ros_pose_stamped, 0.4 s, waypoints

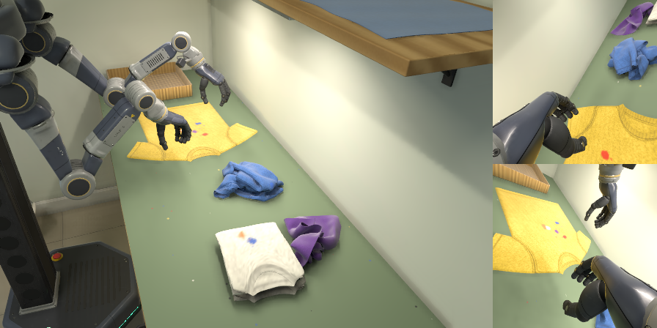R 448 -77 903, 0 -1 -100, 78 63 -1, 45, tips 15 18 124, 21 77 126, 4 78 125, -12 78 122, -27 80 109. L 632 112 941, -1 0 -100, -89 46 1, 45, tips 15 -18 124, 21 -77 126, 4 -78 125, -12 -77 122, -27 -80 109. Base. Camera 353 -1200 1563, 25 79 -56, 96 -29 1
right_pose: {position: {x: 0.4477, y: -0.0774, z: 0.9029}, orientation: {x: 0.429, y: 0.903, z: -0.004, w: 0.001}}
right_gripper: {position: 0.0448}
right_thumb: {thumb_x: 0.0151, thumb_y: 0.0181, thumb_z: 0.1242}
right_index: {index_x: 0.0209, index_y: 0.0774, index_z: 0.1257}
right_middle: {middle_x: 0.0041, middle_y: 0.0784, middle_z: 0.1252}
right_ring: {ring_x: -0.0124, ring_y: 0.0775, ring_z: 0.1218}
right_little: {little_x: -0.0272, little_y: 0.0795, little_z: 0.1091}
left_pose: {position: {x: 0.6317, y: 0.1125, z: 0.9408}, orientation: {x: 0.521, y: -0.853, z: -0.004, w: 0.003}}
left_gripper: {position: 0.0449}
left_thumb: {thumb_x: 0.0152, thumb_y: -0.0180, thumb_z: 0.1242}
left_index: {index_x: 0.0209, index_y: -0.0775, index_z: 0.1257}
left_middle: {middle_x: 0.0041, middle_y: -0.0784, middle_z: 0.1251}
left_ring: {ring_x: -0.0124, ring_y: -0.0773, ring_z: 0.1217}
left_little: {little_x: -0.0272, little_y: -0.0796, little_z: 0.1091}
base: {forward: 0.0000, left: 0.0000, turn_left: 0.000}

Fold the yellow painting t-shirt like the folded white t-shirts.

right_pose: {position: {x: 0.4324, y: -0.0252, z: 0.8855}, orientation: {x: 0.306, y: 0.952, z: -0.001, w: 0.000}}
right_gripper: {position: 0.0452}
right_thumb: {thumb_x: 0.0151, thumb_y: 0.0169, thumb_z: 0.1245}
right_index: {index_x: 0.0209, index_y: 0.0760, index_z: 0.1255}
right_middle: {middle_x: 0.0041, middle_y: 0.0771, middle_z: 0.1249}
right_ring: {ring_x: -0.0124, ring_y: 0.0772, ring_z: 0.1217}
left_pose: {position: {x: 0.6635, y: 0.0889, z: 0.8995}, orientation: {x: 0.441, y: -0.897, z: 0.000, w: 0.000}}
left_gripper: {position: 0.0447}
left_thumb: {thumb_x: 0.0152, thumb_y: -0.0168, thumb_z: 0.1245}
left_index: {index_x: 0.0209, index_y: -0.0760, index_z: 0.1255}
left_middle: {middle_x: 0.0041, middle_y: -0.0771, middle_z: 0.1249}
left_ring: {ring_x: -0.0125, ring_y: -0.0770, ring_z: 0.1217}
